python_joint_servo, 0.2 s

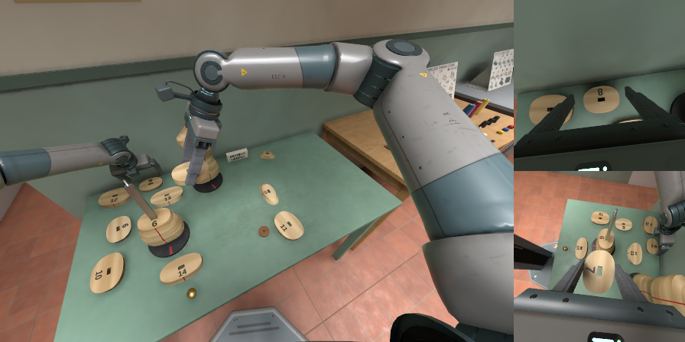R joints 104 12 -91 100 -66 65 -24, 491 150 328, -16 42 -90, 94 34 -1, 71. L joints 90 53 -115 87 -116 52 69, 740 458 69, 42 15 -89, 34 -94 0, 122. Torso joints 701. Base. Camera 137 -5 668, 70 -7 -71, -9 -100 0
right.servo_j([1.809, 0.205, -1.584, 1.750, -1.153, 1.139, -0.411])
right.gripper.move(0.071)
left.servo_j([1.576, 0.917, -2.008, 1.518, -2.031, 0.906, 1.203])
left.gripper.move(0.122)
torso.move(0.701)
base.move(0.000, 0.000, 0.000)

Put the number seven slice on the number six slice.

right.servo_j([1.866, 0.041, -1.554, 1.599, -1.109, 1.154, -0.384])
right.gripper.move(0.066)
left.servo_j([1.576, 0.918, -2.008, 1.520, -2.030, 0.906, 1.203])
